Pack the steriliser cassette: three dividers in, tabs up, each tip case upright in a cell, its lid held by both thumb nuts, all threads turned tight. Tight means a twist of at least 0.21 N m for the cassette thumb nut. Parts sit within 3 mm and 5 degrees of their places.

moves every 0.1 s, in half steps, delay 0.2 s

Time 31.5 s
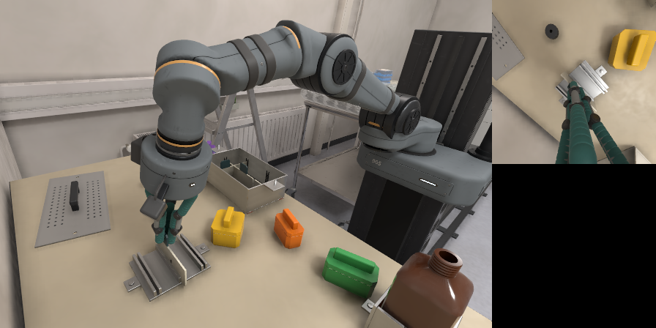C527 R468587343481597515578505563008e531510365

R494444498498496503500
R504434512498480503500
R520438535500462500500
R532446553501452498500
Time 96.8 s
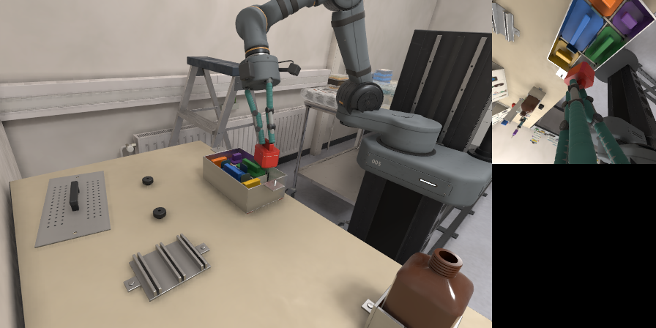C527 R520562407524588460455547576017e555474442

R504504498500490500500
R501502498500496500500
hold
R500500500
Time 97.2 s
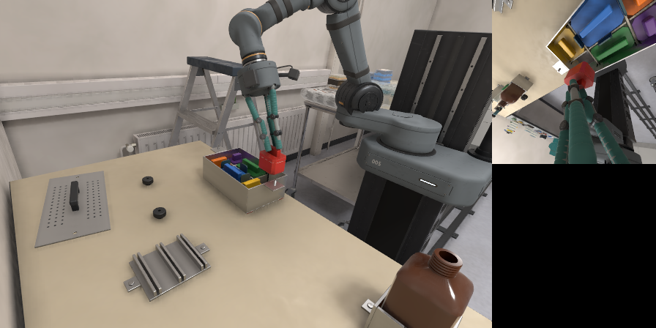C527 R522564405530588464444547568017e553475441

hold
hold
R500502500
hold
R500506500
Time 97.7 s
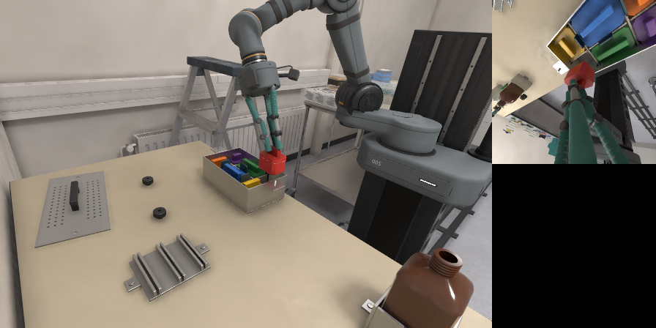C527 R522564405530588464444547568017e553475441

R500510500
R500510500
R500510500499500502500
R500512500
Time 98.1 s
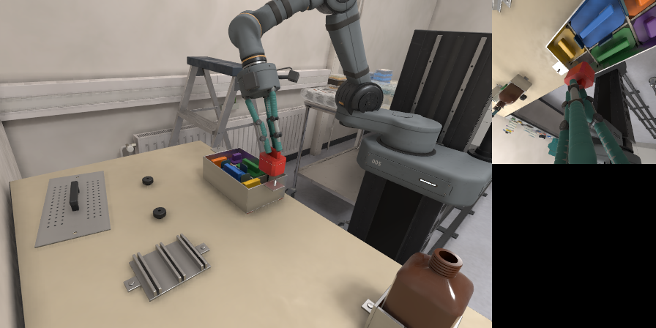C527 R522566405530588464444547568017e552475440

R500512500
R500510500
R500510500
R500512500
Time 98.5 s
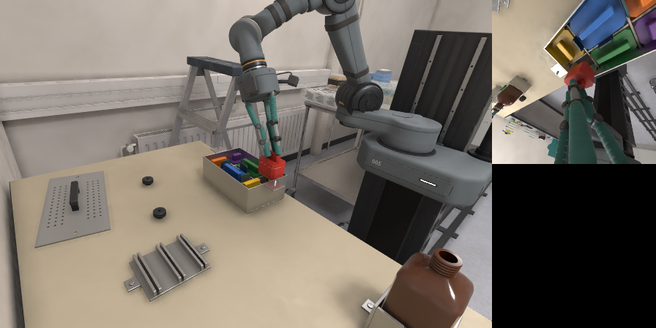C527 R522568405530588463444547568017e551476441

R500512500
R500510500
R500510500
R500512500
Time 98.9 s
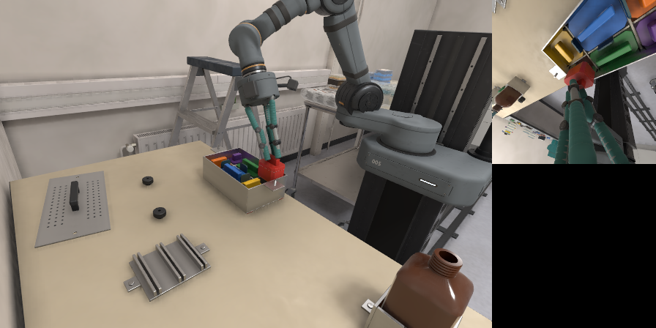C527 R522571405530588463444547568017e550477440

R500512500
R500510500
R500510500
R500512500
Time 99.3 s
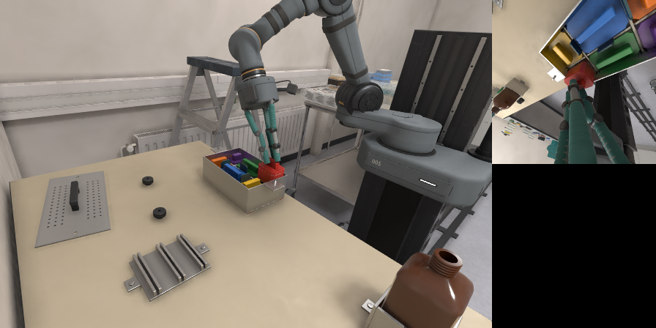C527 R522573405530588464444547568017e549477440

R500512500
R500510500
R500510500
R500512500
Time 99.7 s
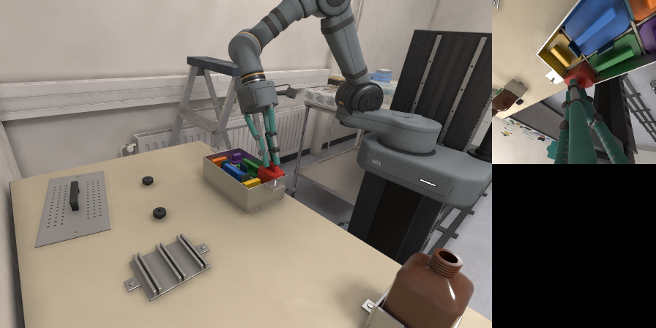C527 R522576405530588464444547568017e548478440

R500512500
R500510500
R500510500
R500512500
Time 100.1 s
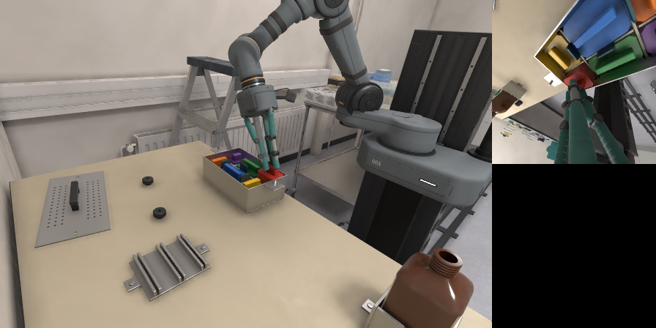C527 R522578405530588463444547568017e547479440

R500512500
R499510502
R499510502
R500512500
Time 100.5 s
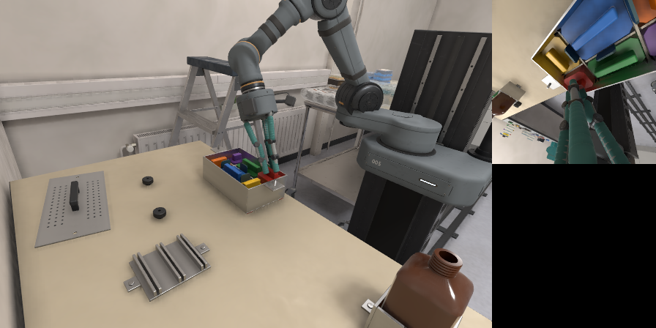C527 R522581405530588464444547568017e546480440

R500512500
R500510500
R500508500
hold
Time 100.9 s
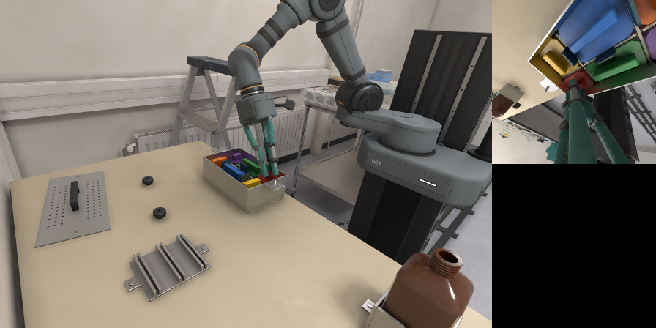C527 R522583405530588464444547568017e544481440

hold
hold
R500500500500500500510
R500500500500500500505
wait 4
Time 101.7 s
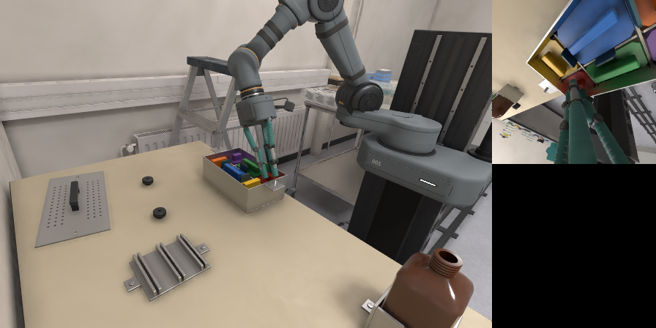C527 R522584405530588463444547568017e544481440

hold
hold
R500496500
R496476499502506501500e517492507
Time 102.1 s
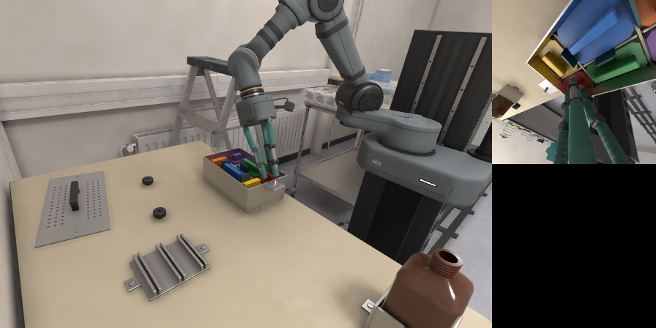C527 R522584405530588463444547568022e544481440

R482454498503516502497e526486508
R442456493508536506500e517486499
R399472485512556508500e497496491
R372486482511562509500
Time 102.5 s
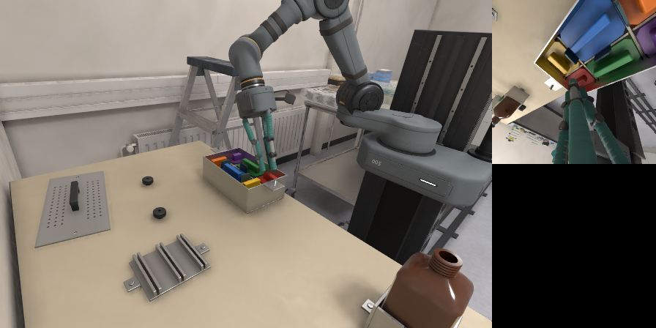C527 R516576405522590463453544577019e548478440

R367496483506560509500
R367502483503558509500
R367508483501554510500
R365510482497554512500
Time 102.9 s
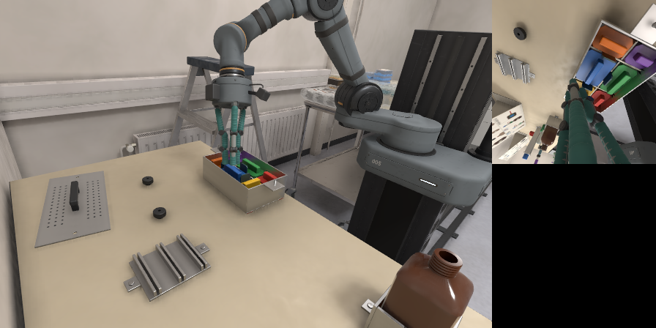C527 R488575400501593463489537592020e540481436

R365512482494554513500
R365514482492554512500
R367518483489552512500
R366520485487552513500
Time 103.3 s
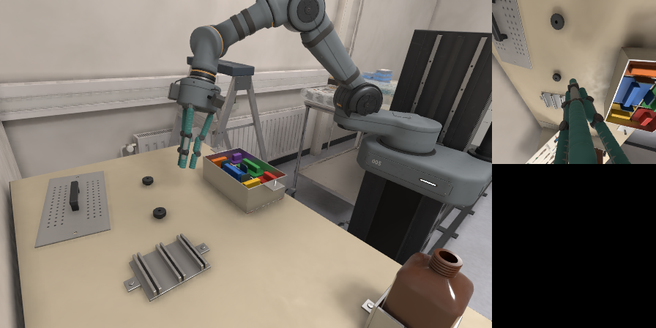C527 R460577396481591464524540588020e529490431

R366522485484552513500
R369524484479552513500
R376528484477550513500
R394530486477548513500
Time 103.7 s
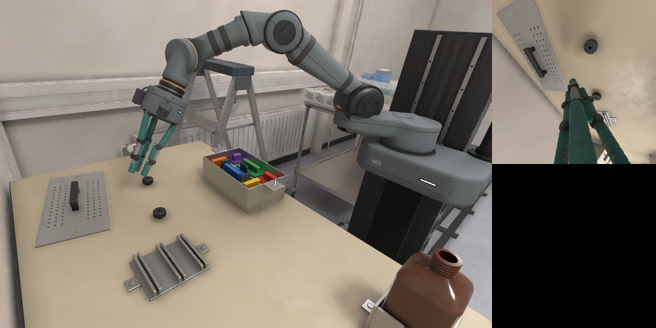C527 R431582392461585464551552568020e517504425

R416530489478542512500
R444526494483532510500
R468520498489520509500
R486510500494510506500
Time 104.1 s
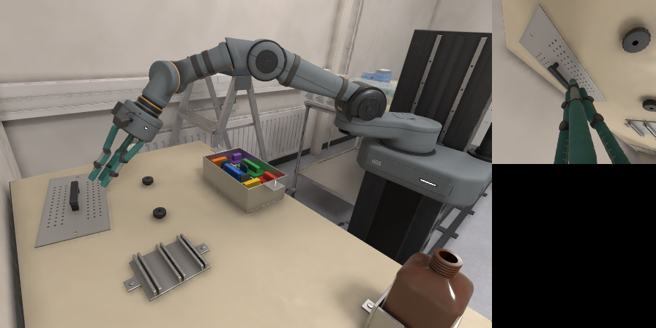C527 R413588390444576466565565540020e510517421

hold
R497502501499502502500
hold
hold
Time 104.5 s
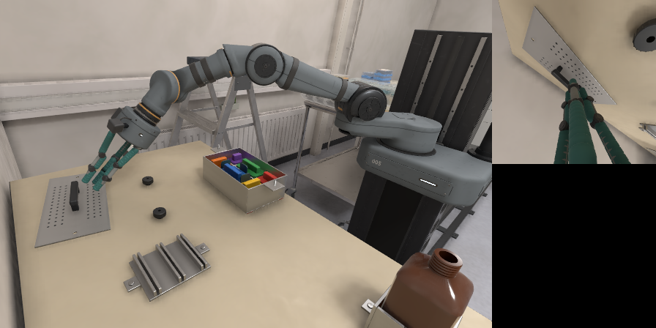C527 R411589390442574467565567536020e510518420

hold
R499518502
R498534503
R495536504
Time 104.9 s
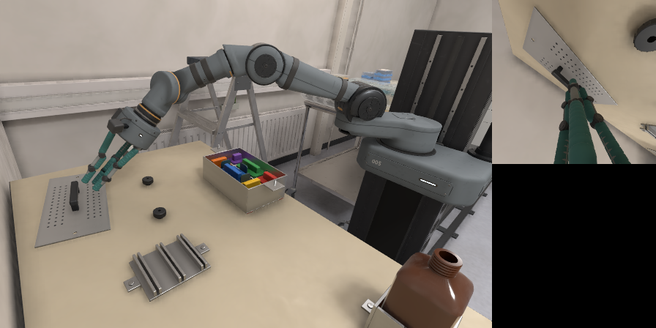C527 R411590390442574467565567536020e510518421

R497526501
R503518502
R511514505e503502514
R524510511e513486523
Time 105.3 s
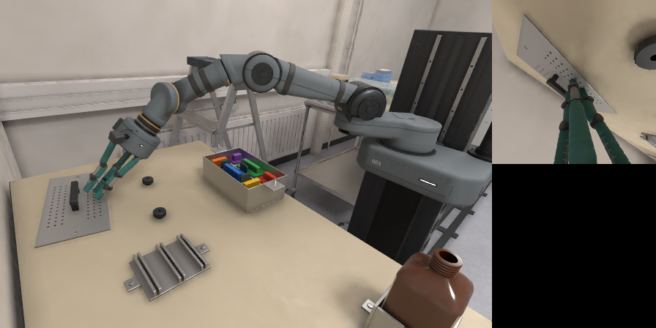C527 R411596390441574466564568536019e509522421

R540510520e518468527
R548510522
R549510521
R544510517
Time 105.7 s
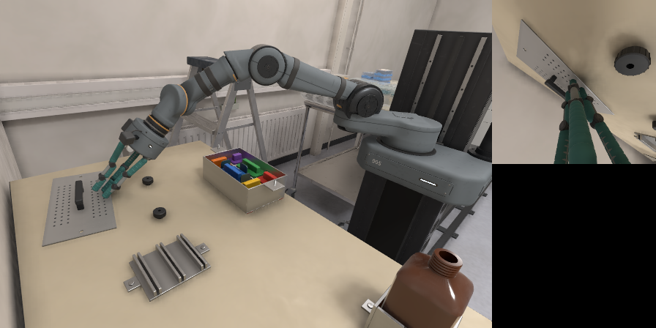C527 R418596394440573467564568536019e513516426

R536510515
R522510507
R509510504
R504510501
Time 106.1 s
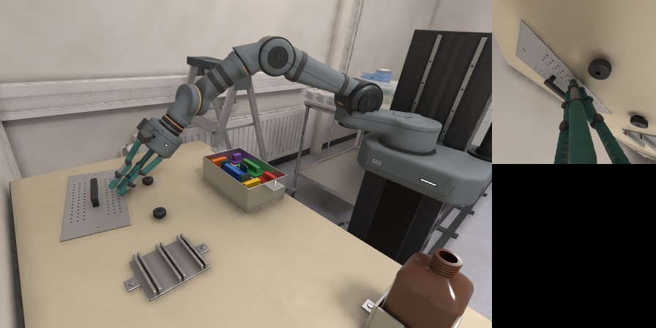C527 R424596396440573466564568536019e517513431

hold
hold
hold
R503506499
R504486498
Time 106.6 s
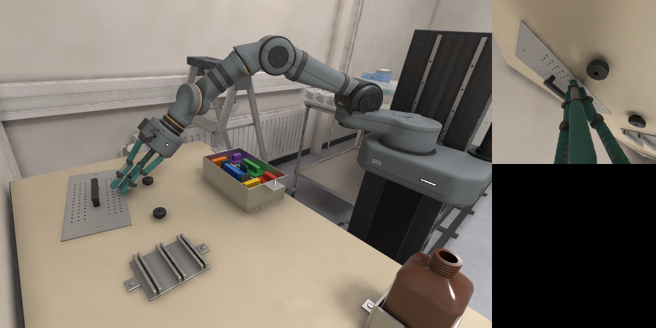C527 R424596396441573466564568536019e517513431

R502464487501504496500
R496450456502510494500
R494458419504514491500
R492470393505516489500
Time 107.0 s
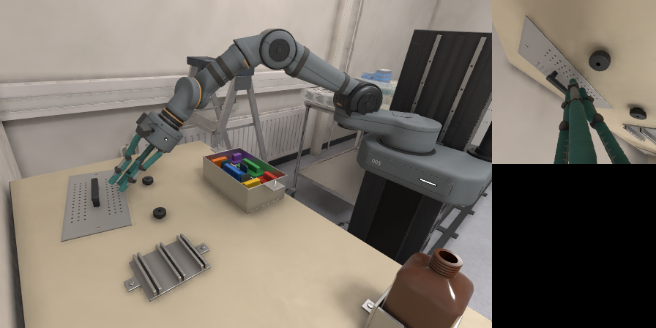C527 R424589391442576469568565533020e517507425

R493480392507518490500
R495492410507520493500
R495506429506518494500
R495516453502512497500
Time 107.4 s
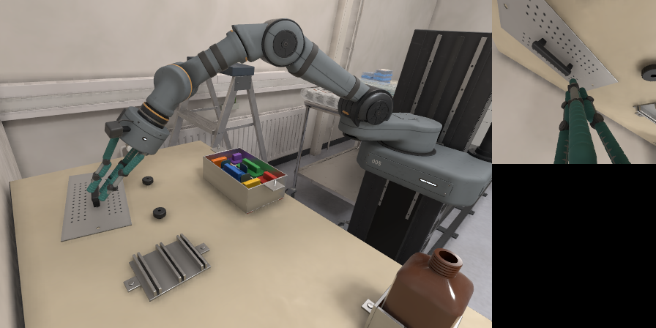C527 R423586371445580478575559528019e517506400

R497520476501508498500
R498514492
hold
hold
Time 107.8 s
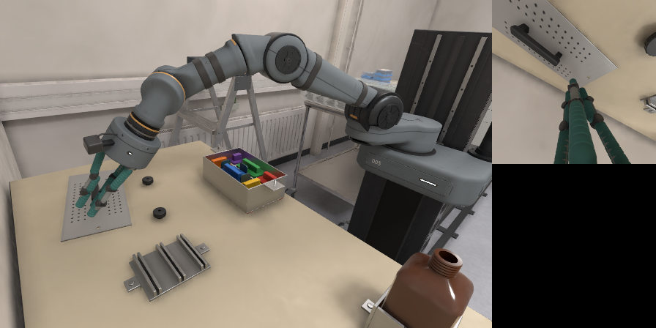C527 R422589365445582483579557523020e517512393

R500500500
hold
hold
R500518500
R499534502
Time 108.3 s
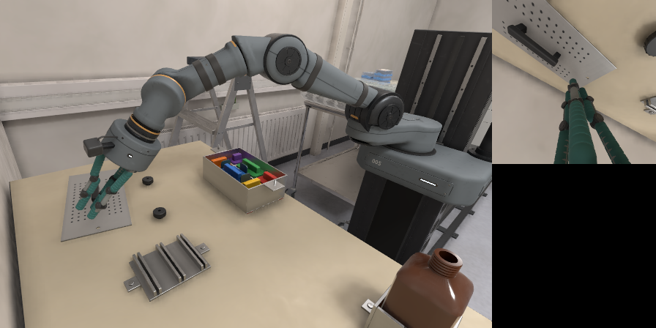C527 R422590364445582483578558523020e517512392

R499536502
R500528500
R503518495
R505514489
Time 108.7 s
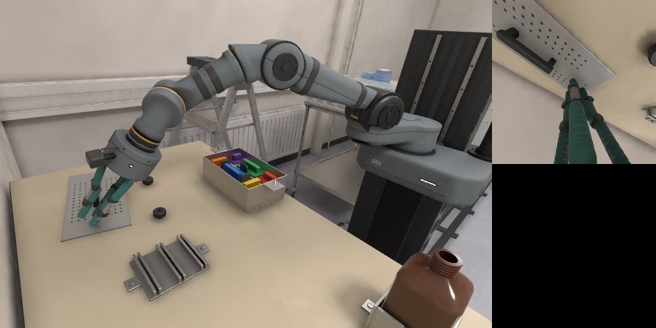C527 R422596365445582483578558523020e516515392

R509512480501500498500
R515512471
R512512475
hold
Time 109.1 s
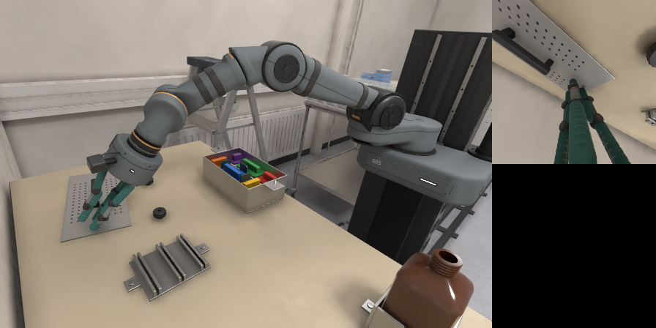C527 R423597362444581483578558524019e516515390

hold
hold
R502508497
R504488498
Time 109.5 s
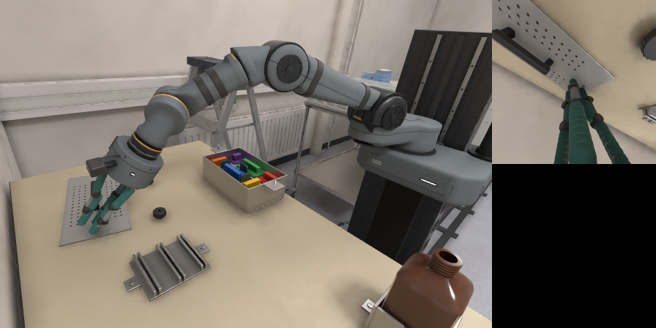C527 R424597361444581484578558524019e517515389

R502464504
R497444537500506500500
R496446574500510500500
R495468598500510500500
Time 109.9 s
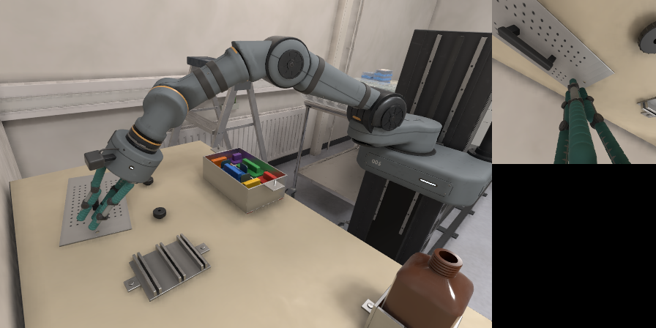C527 R424589366444582485579558522019e518510390

R494490602498510499500
R495508590498510499500
R495512572500508500500
R499516548501506498500
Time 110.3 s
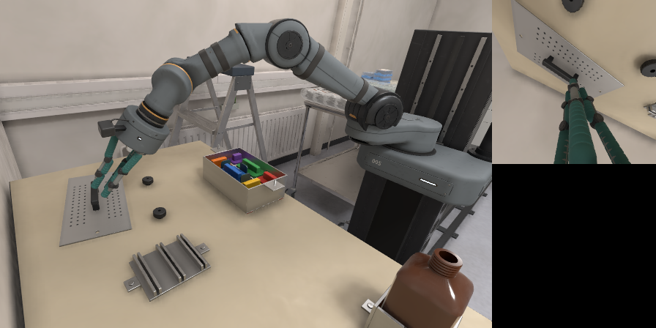C527 R422587386444582488580558515020e518504402

R498514528
R500510514500502500500
R499504504
hold
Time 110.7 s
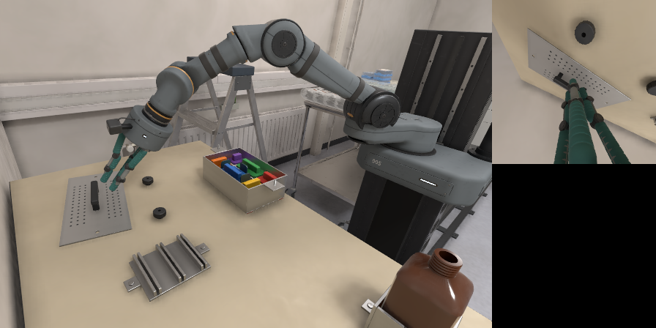C527 R422589392444582490581557513020e517505406

hold
hold
hold
R500518500
R500536500500502500500
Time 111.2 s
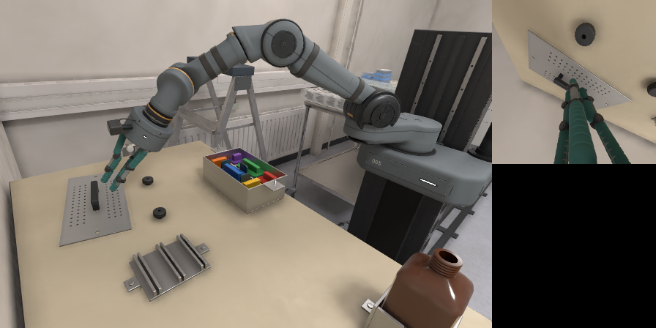C527 R422589391444582490581557514020e517505405

R500538500
R500526500
R505516503
R513512506
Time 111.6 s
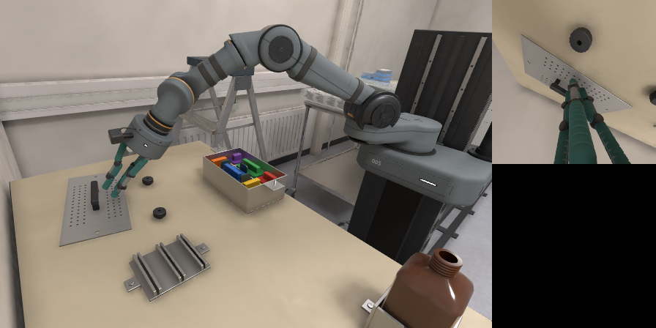C527 R422596391443582490581557513020e516508405

R522510510
R528510512501500498500
R520510509
hold
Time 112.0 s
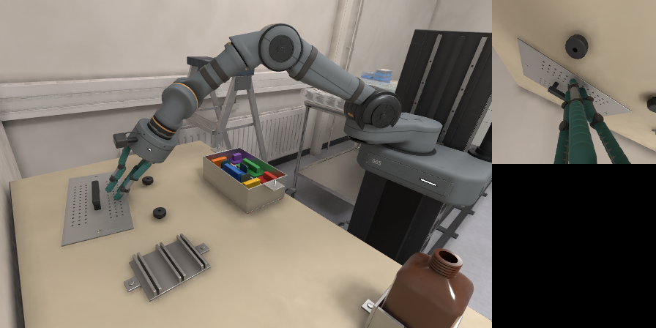C527 R425597393442581490580558513019e517505406

hold
hold
R503506502
R502488501499494497500
R500466500501488498525
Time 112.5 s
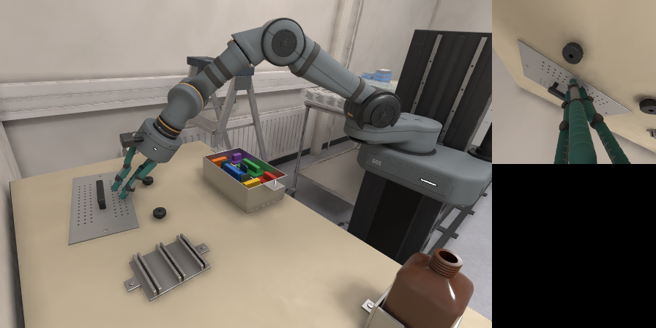C527 R426597393443581491580558513019e517505406

R488450499499472502500e502484554
R483454493497456505500
R484470499496460507500
R488482492496472507500
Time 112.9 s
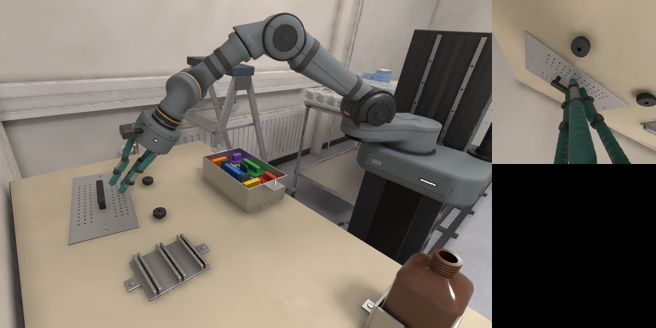C527 R424588393445581480576559528030e517502416

R495492489498484503500
hold
hold
hold
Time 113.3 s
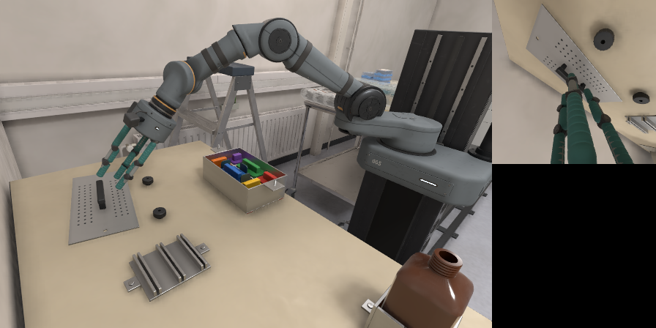C527 R423586392446579471570561537044e516504421

hold
hold
R489516498
R480530491
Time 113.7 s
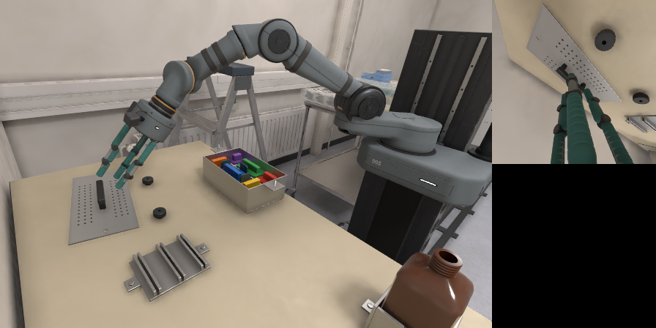C527 R423586392446579471570562537044e516504421

R477534487
R480528491
R484520494
R489516495
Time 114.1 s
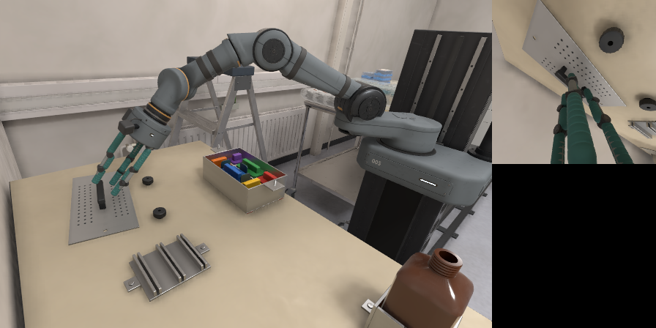C527 R419592390446579471570561537044e512512419

R492510497
R497504498
hold
R500500500500500500460
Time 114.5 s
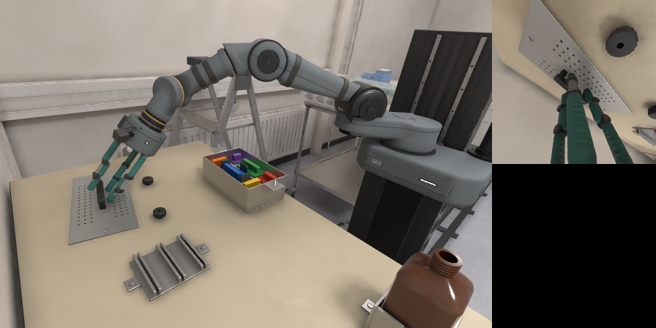C527 R417595389446579471570561537044e511515418

R500500500500500500460
R500500500500500500460
R500500500500500500461
hold
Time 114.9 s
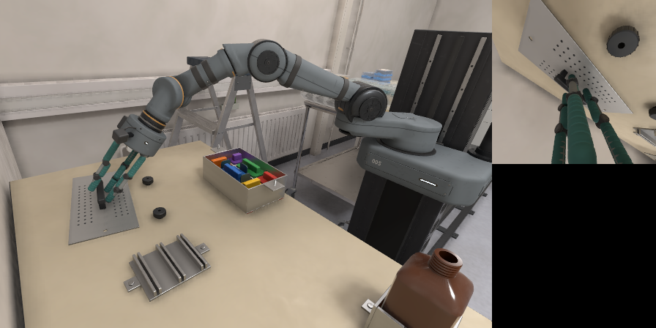C527 R417595389446579471570561537033e511515418

hold
hold
hold
R506474502
R518446505500498500500
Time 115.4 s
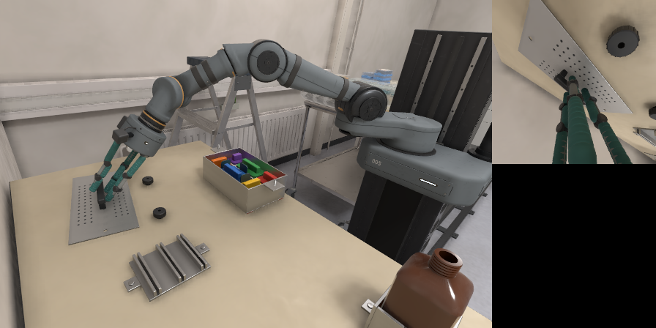C527 R417595389446579471570561537032e511515418

R549426513499496502500
R584424522499494502500
R604434531500492500500
R615448534499492497500
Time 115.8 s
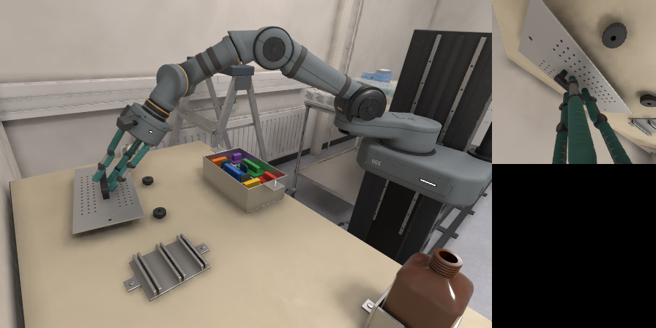C527 R424584391446578470568562538032e520499422

R620460533499494497500
R623466532499494497500
R625472533499492497500
R624478535499492497500
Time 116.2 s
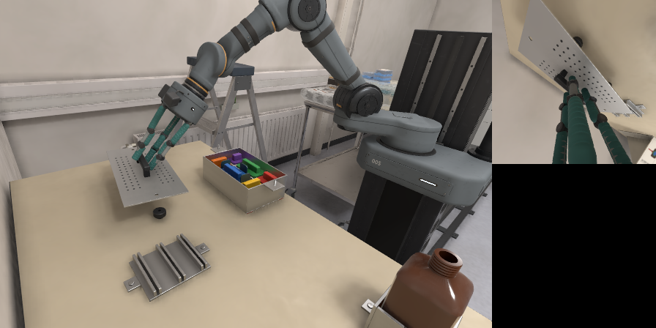C527 R449573398447578468566562541032e539481432

R624482535499492497500
R626486534498492499500e601474558
R625490533498492499500e601480558
R620496533497492498500
